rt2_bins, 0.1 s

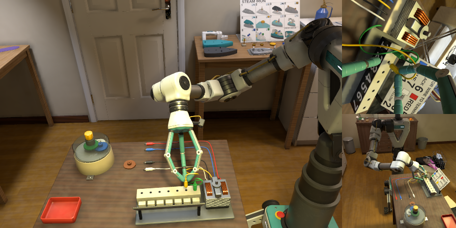R 517 189 93, -10 72 -69, -4 69 72, 28, tips 0 -47 200, 7 2 196, -7 2 196. Camera 506 773 719, 6 -83 -56, -100 -5 -4

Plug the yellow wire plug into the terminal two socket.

0 128 128 126 128 128 128 236 128 128 128 128 128 128 128 128 128
